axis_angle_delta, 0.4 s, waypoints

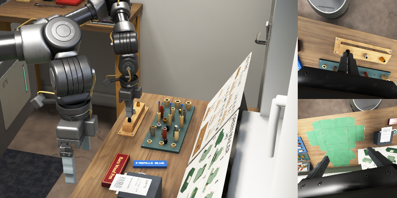R 458 -425 383, 0 0 -100, 0 100 0, 110. L 440 277 74, 0 0 -100, 12 99 0, 5. Base. Camera 726 -1231 1022, -12 86 -50, 99 14 1

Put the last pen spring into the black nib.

right position: 0.1 0.0 0.0
left position: 0.0 0.1 -0.4; rotation: -0.15 -0.99 -0.07 0.5; gripper: 0.0
base: 0.0 0.0 0.0
